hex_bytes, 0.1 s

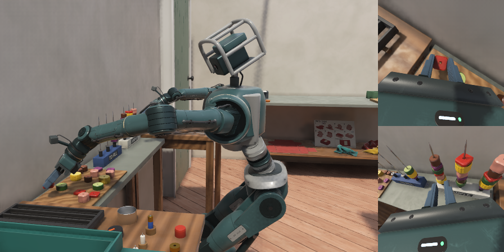R -254 314 1769, -84 50 -21, -24 1 97, 16. L -475 420 1071, -67 73 -14, -20 0 98, 32. Base. Camera 1264, 0 21 98, 100 0 0

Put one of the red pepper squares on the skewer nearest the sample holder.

800800800800800800D9F7E29047517DF7FE826BA0800800800
